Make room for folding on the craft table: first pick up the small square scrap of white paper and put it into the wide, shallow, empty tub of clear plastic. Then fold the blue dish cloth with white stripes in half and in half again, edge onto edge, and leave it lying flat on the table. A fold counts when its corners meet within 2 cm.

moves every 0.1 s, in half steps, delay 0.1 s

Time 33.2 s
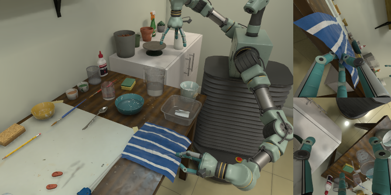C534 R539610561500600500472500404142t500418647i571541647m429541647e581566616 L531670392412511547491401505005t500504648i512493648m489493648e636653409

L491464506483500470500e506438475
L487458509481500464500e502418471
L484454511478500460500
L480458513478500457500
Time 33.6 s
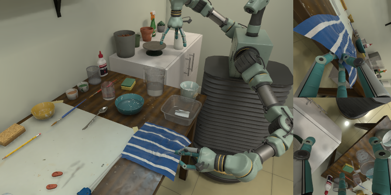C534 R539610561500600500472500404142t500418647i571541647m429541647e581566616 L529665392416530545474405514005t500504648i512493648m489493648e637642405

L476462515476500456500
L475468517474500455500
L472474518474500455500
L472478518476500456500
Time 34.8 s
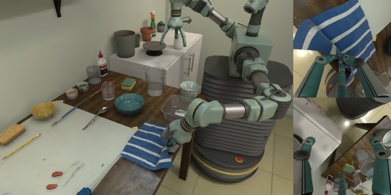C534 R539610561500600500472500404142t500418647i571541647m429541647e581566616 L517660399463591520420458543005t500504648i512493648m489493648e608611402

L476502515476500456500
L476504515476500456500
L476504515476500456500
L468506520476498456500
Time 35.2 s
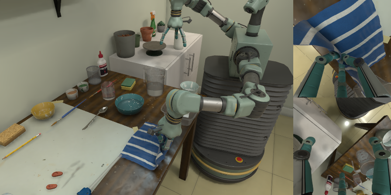C534 R539610561500600500472500404142t500418647i571541647m429541647e581566616 L514661401486599508413484547005t500504648i512493648m489493648e591614407

L459506526477498459500
Re498504496 L447508535479498465500e369502578
Re498504496 L438508541482500472500e378488583
L434506541491500487500e405484574
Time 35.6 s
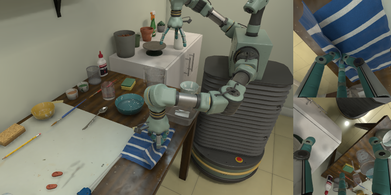C534 R539610561500600500472500404142t500418647i571541647m429541647e581566616 L507663405506600497412507547005t500504648i512493648m489493648e572615417

L435502539500500504500e432488554
L447502530506500516500
L462500523508500517500
L479498515506500513500
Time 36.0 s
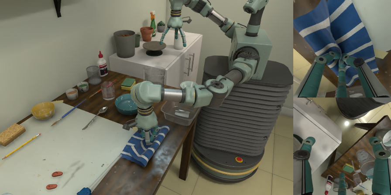C534 R539610561500600500472500404142t500418647i571541647m429541647e581566616 L497664410503600498412504548005t500504648i512493648m489493648e565614423

L489498510
hold
L501496503501500503500
hold
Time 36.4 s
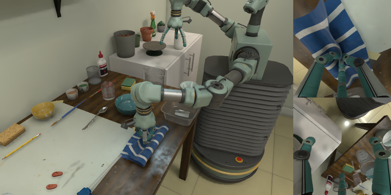C534 R539610561500600500472500404142t500418647i571541647m429541647e581566616 L495664411500600500412500548005t500504648i512493648m489493648e565614423

hold
hold
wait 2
L498498506
L494498510
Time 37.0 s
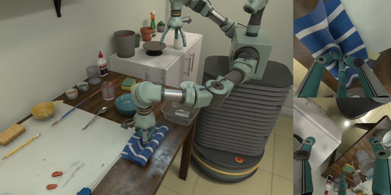C534 R539610561500600500472500404142t500418647i571541647m429541647e581566616 L495664411500600500412500547005t500504648i512493648m489493648e565614423

L485498516
L480498520
L477498521
L481498519
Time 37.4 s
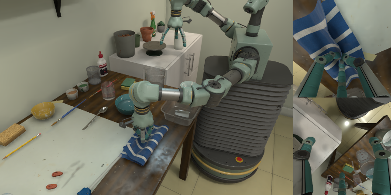C534 R539610561500600500472500404142t500418647i571541647m429541647e581566616 L492665414500600500412500547005t500504648i512493648m489493648e562614426

L490498512t500502499i500500498m501501498
Lt500515500i507496499m493497499
Lt500523500i512493499m488494499
Lt500519499i512493500m488493500
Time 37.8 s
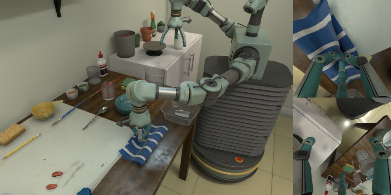C534 R539610561500600500472500404142t500418647i571541647m429541647e581566616 L490665415500600500412500547021t500517648i517490647m484491647e560614427

Lt500511499
Lt500504499
hold
hold
L503494502
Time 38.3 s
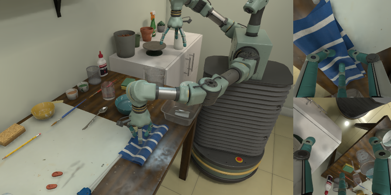C534 R539610561500600500472500404142t500418647i571541647m429541647e581566616 L490665415500600500412500547040t500528647i524486647m476486647e560614427

L503492502
L503486502
L503480502
L503470502
L503466502500502500500
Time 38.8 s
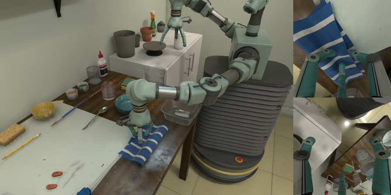C534 R539610561500600500472500404142t500418647i571541647m429541647e581566616 L490663415500600500412500547040t500528647i524486647m476486647e560613428

L504470500500508500500
L506482499500516500500
L509492497500530500500
L510498495500540500500
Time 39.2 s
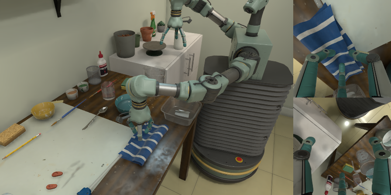C534 R539610561500600500472500404142t500418647i571541647m429541647e581566616 L491660415500600500414500552040t500528647i524486647m476486647e560611428

L513498494500548500500
L514498493500550500500
L514498493500552500500
L514500493500552500500
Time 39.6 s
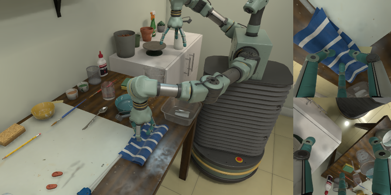C534 R539610561500600500472500404142t500418647i571541647m429541647e581566616 L492660414500600500430500571040t500528647i524486647m476486647e562611426

L513500494500552500500
L513500494500552500500
L513500494500552500500
L514502493500552500500
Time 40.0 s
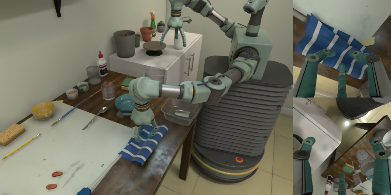C534 R539610561500600500472500404142t500418647i571541647m429541647e581566616 L494661412500600500456500590040t500528647i524486647m476486647e564611424

L512508496500552500500
L509514497500550500500
L507522497500544500500
L506526499500536500500
